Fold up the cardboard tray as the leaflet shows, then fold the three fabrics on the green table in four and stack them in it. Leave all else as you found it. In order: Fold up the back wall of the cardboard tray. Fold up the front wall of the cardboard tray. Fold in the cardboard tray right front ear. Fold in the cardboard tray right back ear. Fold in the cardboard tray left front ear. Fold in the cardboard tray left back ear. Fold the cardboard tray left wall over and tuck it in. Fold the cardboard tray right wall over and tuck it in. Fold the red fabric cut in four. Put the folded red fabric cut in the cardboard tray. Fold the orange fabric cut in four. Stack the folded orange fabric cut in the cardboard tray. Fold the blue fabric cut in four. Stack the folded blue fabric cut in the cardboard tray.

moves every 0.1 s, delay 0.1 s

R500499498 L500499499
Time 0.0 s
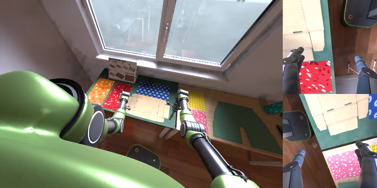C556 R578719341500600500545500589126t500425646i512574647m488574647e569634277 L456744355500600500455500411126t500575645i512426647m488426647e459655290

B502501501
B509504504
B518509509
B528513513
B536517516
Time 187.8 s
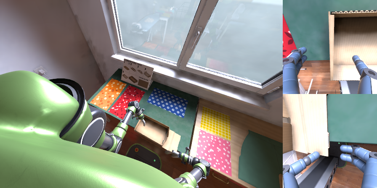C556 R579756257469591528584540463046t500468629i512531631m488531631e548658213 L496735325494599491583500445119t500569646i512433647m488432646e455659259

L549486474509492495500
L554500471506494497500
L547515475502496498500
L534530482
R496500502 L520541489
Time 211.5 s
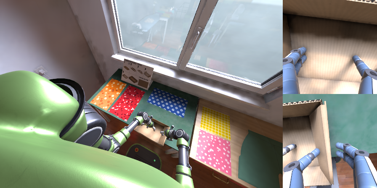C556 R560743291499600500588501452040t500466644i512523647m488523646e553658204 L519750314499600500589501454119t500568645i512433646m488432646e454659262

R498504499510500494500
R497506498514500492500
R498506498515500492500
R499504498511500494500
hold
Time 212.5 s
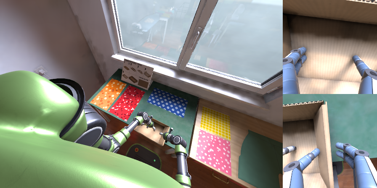C556 R559744290509598519588501452036t500468645i512521647m488521647e551656195 L519750315499600500589501454119t500568645i512433646m488432646e454659262

Rt500515501
R500501501m500497500
hold
hold
hold
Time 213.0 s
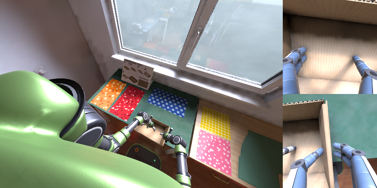C556 R559745290509598518588501453024t500476647i512516647m488516647e551656195 L519750314499600500589501453119t500568645i512433646m488432646e454659262

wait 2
Rt500502498i500481492m500481492
Rt500515499
Rt500521496i500481491m500481491
Ri500482490m500482490
Ri500481490
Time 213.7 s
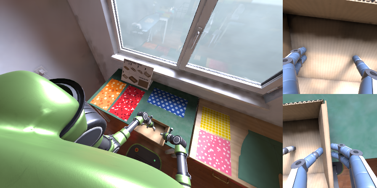C556 R559744290509598519588501453016t500476648i512509644m488509644e551656195 L519750315499600500589501454119t500568645i512433646m488432646e454659262

Rm500481489
hold
hold
hold
R501500500501500502500
R501500500502499504500
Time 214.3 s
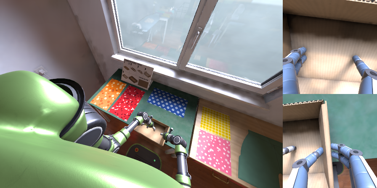C556 R559744290508598519588502453016t500476648i512509644m488509644e551656195 L519750315499600500589501454119t500568645i512433646m488432646e454659262

R502499499503499506500
R502499500504498507500
R502499499504498507500
R501498500503498507500
R501498500502499504500
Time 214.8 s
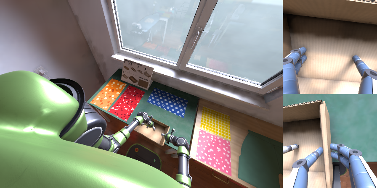C556 R560745290497597525588514455015t500475649i512507644m488507643e548656196 L519750314499600500589501454119t500568645i512433646m488432646e454659262

hold
hold
R499498500500500500500
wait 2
Rt500502498i500504500m500505500
Rt500482498i500511500m500511500
Rt500483498i500509499m500510499
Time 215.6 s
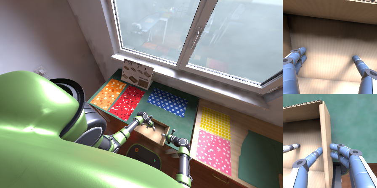C556 R560744290495597526588516456028t500467648i512512643m488512643e548656196 L519750314499600500589501454119t500568645i512433646m488432646e454659262

R500499500t500482498i500510499m500511500 Lt500501501i500500501m500501501
Rt500483497i500507501m500506501 Lm500502501
Rt500490499i500503502m500502502 Lt500502502
Rt500498500 Lm500503501
Rt500501501 Li500500501
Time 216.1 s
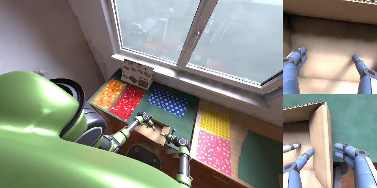C556 R560744290495597526588516456054t500448646i512519644m488519644e548656197 L519750315500600500589500454119t500569647i512433647m488433647e454659262

Rt500501500i500499500m500499500 Lt500501499
Ri500499500
Lt500501497i500499500m500499500
Lt500502495i500499499
hold
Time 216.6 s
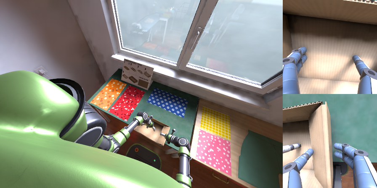C556 R560744290495597525588516456053t500448646i512518645m488518644e548656197 L519750315499600501589501454120t500569645i512432647m488432647e454659262

Lt500501497
R499502500499500499500 Lt500500501
R498504501499501497500 Lt500499504i500501500m500502501
R498507501498501495500
R497509502497502494500 Lt500497504i500501501
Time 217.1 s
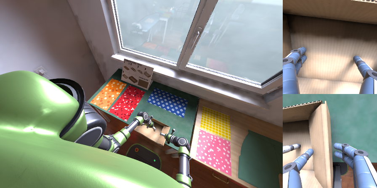C556 R560745290498597525588513455053t500448646i512518645m488518644e549656196 L519750315499600501589501454121t500570645i512432646m488432646e454659262

R498510502497501494500 Lt500496504i500501502
R497510502497502494500 Lt500494503
R498508501497501495500 Lt500494502m500502501
R498505501498501496500 Lt500493501m500503502
Lt500495498i500503501
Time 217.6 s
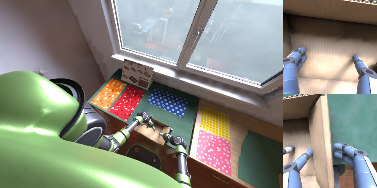C556 R559749291506598520588505453053t500448646i512518645m488518644e551657197 L519750315500600501589500453120t500569647i512432647m488432647e454659262

hold
R500500500 Lt500500498i500502499m500502499
Lt500501500
Rt500492498i500491502m500491502 Lt500502501i500502498
Rt500499499i500481491m500482492 Lt500501503m500503500
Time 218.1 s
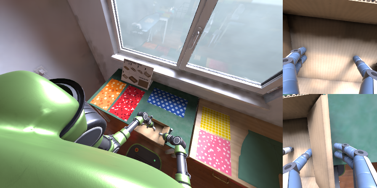C556 R559749291507598520588504453053t500447646i512517645m488517644e551657196 L519750314499600501589501453120t500570644i512433646m488433646e454659262

Rt500520500i500481492m500481492 Lt500498504i500502501
Ri500481491m500481491 Lt500497504i500501502m500502502
Ri500482490m500482490
Ri500482490m500482490 Lt500501496i500500502m500500502
Ri500482489m500482489 Lt500508493i500501502m500501502
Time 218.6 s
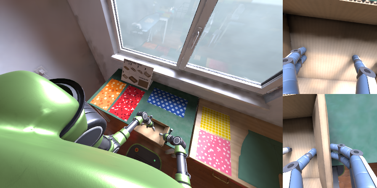C556 R559749290507598520588503453026t500462646i512505641m488505640e551657197 L519750315501600500588499453120t500568648i512431646m488431646e454659262

Ri500483489m500483489 Lt500509494i500502503m500504503
Ri500483488m500483488 Lt500507496i500508504m500510504
Li500513504m500516504
Li500514503
hold
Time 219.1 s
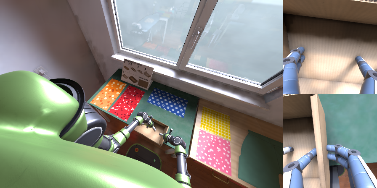C556 R559749290506598520588504453022t500460646i512499638m488499637e551657196 L519750315498600501588502453126t500575642i512430646m488430646e454659262

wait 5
Li500503500m500503500
Li500505500m500506500
Li500506500m500507501
Li500510502m500511502
Li500513503m500515504
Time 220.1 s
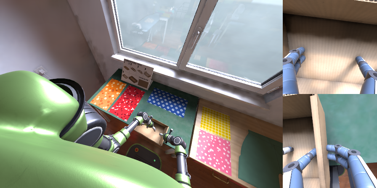C556 R559749290506598520588504453022t500460646i512499638m488499637e551657196 L519750315499600501588502453126t500575642i512430645m488429645e454659262

R498498502500500500500 Li500516505m500518505
R499499502501500502500
R499500501502500504500
R500501500503500506500
R500501500503500506500
hold
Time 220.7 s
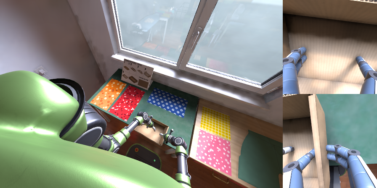C556 R559750290501597522588510453021t500460646i512498637m488498637e549657197 L519750315498600502588503453126t500576642i512433647m488433646e454659262

R499500501501500502500 Li500499500m500499500
hold
hold
Li500502500m500501501
Li500506502m500505503
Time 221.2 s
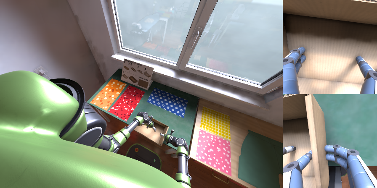C556 R559750290498597524588513453020t500457646i512495635m488495634e549657198 L519751315498600501588502453126t500576642i512429645m488429645e454659262

Rt500522499 Li500510503m500509504
hold
Li500506502m500507501
Rt500520499 Li500508502
Ri500488491m500488491 Li500509502
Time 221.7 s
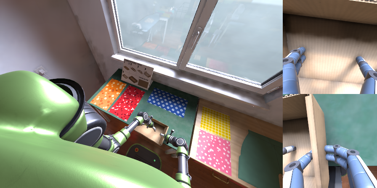C556 R559750290498597524588513453018t500460647i512496636m488496635e549657198 L519750315498600501588503453126t500576641i512430646m488430646e454659262

Li500511503m500509501
Rt500518498 Li500513504m500512502
Li500515504m500514503
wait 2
R500500500501500502500
R500500500502500504500
R500500500504501506500
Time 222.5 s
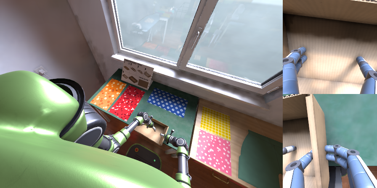C556 R560750290497597525587515454018t500461648i512496636m488496635e549657198 L519750315498600502588503453126t500577641i512432646m488433646e454659262

R500500500504501507500
R500500500504501507500 Li500501500m500499501
R499499500504501507500 Li500502501m500499502
R499499501504501507500 Li500504501m500502503
R499499501505501508500 Li500506502
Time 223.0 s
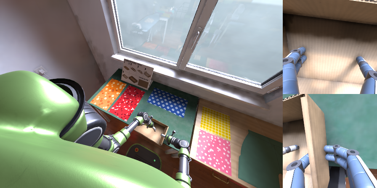C556 R559750290487594530585526454015t500463648i512494635m488495634e547657200 L519750315498600501588503453126t500576641i512430646m488431646e454659262

R500499501505501508500 Li500508502m500507503
R500499501504501508500 Li500510503m500510503
R499499501503501505500
hold
Li500501500m500503500
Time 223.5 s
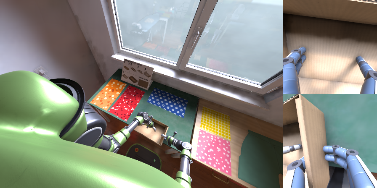C556 R559750290479591535582537455013t500464648i512493634m488494634e547657203 L519750315498600501588502453126t500576641i512432646m488430647e454659262

Li500502500m500503499
Lm500502499
Li500504502m500504500
Li500506503m500508501
Li500508504m500510502
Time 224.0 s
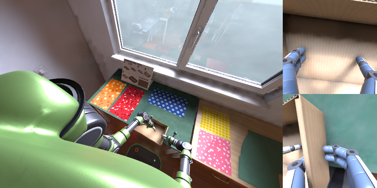C556 R559750290478591536582537456012t500464648i512493634m488494633e547657203 L519750315499600501588502453126t500575642i512431646m488432645e454659262

Rt500501500i500516509m500517509
Rt500499500i500518510m500518510
Rt500499500i500519509m500518509
Ri500518507m500517507 Li500502500m500499502
Rt500501500i500509505m500509504 Li500503499m500501503
Ri500503503m500511505 Lm500503503
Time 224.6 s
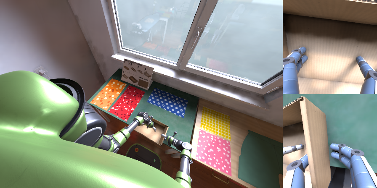C556 R559750290478591536581537455033t500462648i512514645m488510643e547657202 L519750315498600502588503453126t500576641i512432647m488434646e454659262

Rm500512505 Li500503499m500502503
Ri500499501m500513505 Li500499500m500500502
Ri500498500m500515505 Lm500499501
Rm500516505 Lm500499499
Ri500499499m500517505 Li500499501m500498498
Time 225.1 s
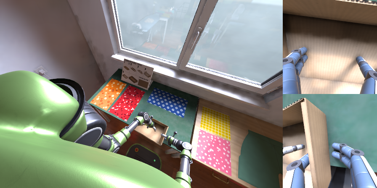C556 R559749290478591536581537455034t500462648i512513647m488512644e547657202 L519750315497600502588503454126t500576641i512433646m488433648e454659262

Ri500500499m500518505 Lm500496496
Ri500501500m500519505 Lm500496496
R500502499500500500500m500520505
R500502499499500499500m500520505 Lm500499500
R498499500496500494500m500520505 Lm500502502
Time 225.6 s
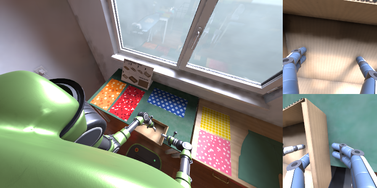C556 R559749291478591536581538455035t500462648i512514646m488513644e547657202 L520750315498600502588503453126t500576641i512433647m488430644e454659262

R495496501493500488500
R495495502492500484500m500517505 Lm500503502
R495496501491500484500m500511504
R496497501491500484500m500500501
R497498501491500484500m500492499
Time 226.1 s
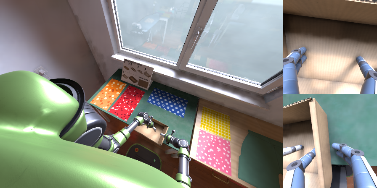C556 R558748291494596527586519452041t500462648i512514646m488526649e549657197 L519750315498600502588503453126t500576641i512432647m488432646e454659262

R497497502492500484500m500492499
R497497502492500484500m500495499 Lm500502501
R496497502492500484500 Lm500503502
R496496503491500484500
R496497503491500484500 Lm500504502
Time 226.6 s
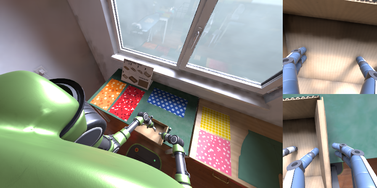C556 R557747291517598515587492452037t500463648i512514646m488519647e554657196 L519750315498600502588503453126t500576641i512432647m488432647e454659262

R496497503491500483500 Lm500505502
R496497502491500483500
R496497503491500484500
R497498502494500489500
hold
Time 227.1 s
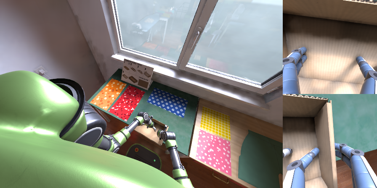C556 R556745292539592502582466454036t500463648i512514646m488519647e558658203 L519750315498600502588503453126t500576641i512433647m488432647e454659262

R499500500499500498500
hold
hold
R500500500
Rt500523498
Rt500522498
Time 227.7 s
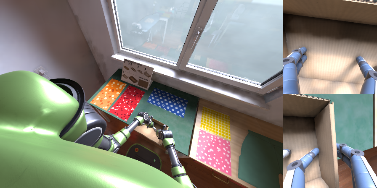C556 R556745292542591501581463455036t500463648i512514646m488519647e558658203 L519750315498600502588503453126t500576641i512433647m488432647e454659262

Rt500520498
hold
hold
hold
hold
hold
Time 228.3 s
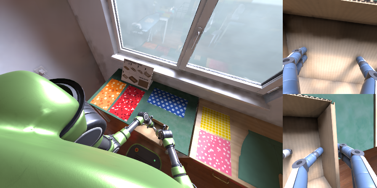C556 R556745292542591501581463455025t500474649i512514646m488519647e558658203 L519750314497600502588503453126t500576641i512434647m488433647e454659262

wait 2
Ri500496500m500491500
Rm500490500
Ri500496500m500490499
Ri500494500
Ri500491499
Ri500489498m500495499
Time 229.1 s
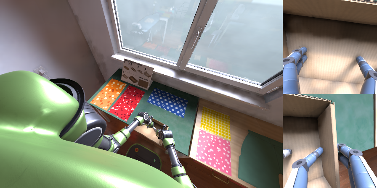C556 R556745292542591501581463455020t500474649i512511648m488510647e558658203 L519750315497600502588503453126t500576641i512433647m488433647e454659262

Ri500488496m500494498
Ri500488494m500492497
Ri500490495m500492497
hold
hold
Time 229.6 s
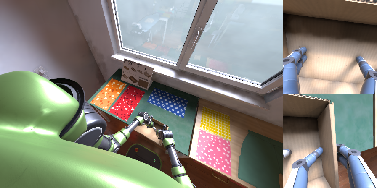C556 R556745292542591501581463455018t500474649i512509647m488507647e558658203 L519750315497600502588503453126t500576641i512433647m488433647e454659262

hold
R500500499501500501500i500501499m500501500
R501499499502500504500
R501499499503500505500i500502498m500502500
R502498499503500506500i500500498m500500499
R502498499503500506500i500498497m500499498
R502498499504500507500i500496499m500497498
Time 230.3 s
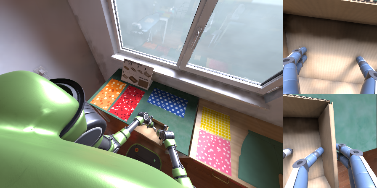C556 R556745292536593504583470454018t500476649i512512646m488510647e558658201 L519750314497600502588503453126t500576641i512433647m488433647e454659262

R501498499504500507500i500494500m500495498
R501498499504500506500i500493501m500494499
R501498499503500506500i500492501m500494500
R501499499504500506500i500493501m500493500
R501499499504500507500i500494500
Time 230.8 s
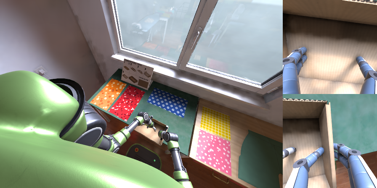C556 R556744292527596509586481452015t500477649i512509648m488508647e556657197 L519750315497600502588503453126t500576641i512433647m488432647e454659262

R500499499504500507500i500496498
R500499500503500507500
R500499500503500506500
hold
R500499500502500502500
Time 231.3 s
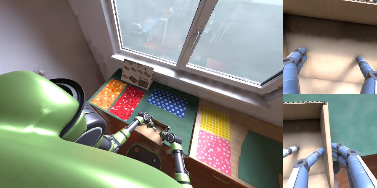C556 R556744291517598514587492452013t500478649i512508648m488507648e554657195 L519750315497600502588503453126t500576641i512433647m488432647e454659262

hold
hold
hold
Rt500515496i500494495m500496496
Rt500525491i500490494m500491495
Rm500491495
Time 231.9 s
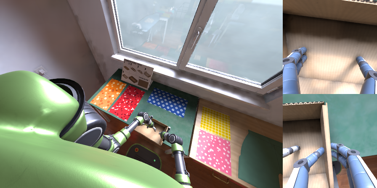C556 R556744291516598515587493452012t500479648i512508647m488508647e554656195 L519750315497600502588503453126t500576641i512433647m488432647e454659262

Ri500489495m500490495
Rt500521492i500488495m500489495
hold
Rt500518493m500489495
hold
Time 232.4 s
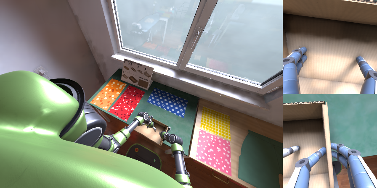C556 R556744291516598515587493452007t500484648i512508647m488507647e554656195 L519750315498600502588503453126t500576641i512433647m488432647e454659262

hold
hold
R500499500501500502500
R500498500502500505500
R500498499504500507500
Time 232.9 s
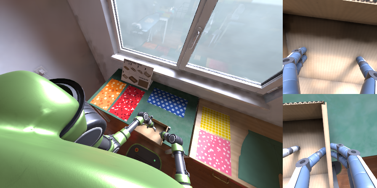C556 R556744291514598516587495451004t500485647i512507646m488506646e553656195 L519750315498600502588503453126t500576641i512433647m488432647e454659262

R500498499504499508500
R500499499505500508500
R500499500504500508500 Li500500499m500501499
hold
Li500499499
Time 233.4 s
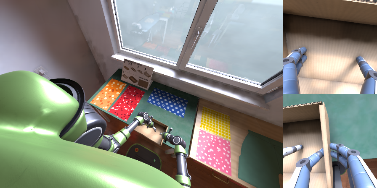C556 R556744291503598522587508452004t500485647i512507646m488507646e551656194 L519750315498600502588503453126t500576641i512432646m488432646e454659262

R499498500501500501500 Lm500503500
R499498500 Li500500501
Li500501502m500505502
Lm500501502
Rt500520490i500489493m500489493 Lm500502503
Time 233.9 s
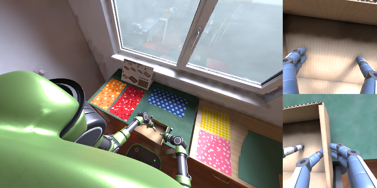C556 R556744291503597522587509452004t500485647i512507646m488507646e550656194 L519750315498600502588502453126t500576641i512432646m488432646e454659262

Rt500521490i500488493m500488493 Li500502502m500503503
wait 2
Li500503500m500504501
Rm500488494
hold
Li500500499m500500499
Li500499499m500500498
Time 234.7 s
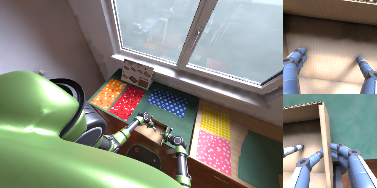C556 R556744291503597522587509452004t500486647i512507645m488507645e550656194 L519750315498600501588503453126t500576641i512433647m488433647e454659262

hold
hold
Li500500501m500501501
Li500501502m500502502
hold
Lm500501502
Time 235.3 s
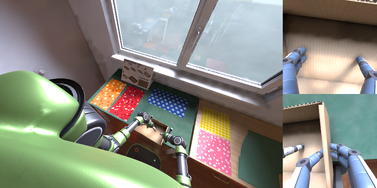C556 R556744291502597522587509452004t500486647i512507645m488507645e550656194 L519750315498600502588502453126t500576641i512432646m488432646e454659262

R499499500499500498500 Lm500502502
R499500501498500496500 Li500502501m500502502
R499500501497500494500 Li500502501m500503502
R499501501497500494500
R499501501497500494500 Lm500504501
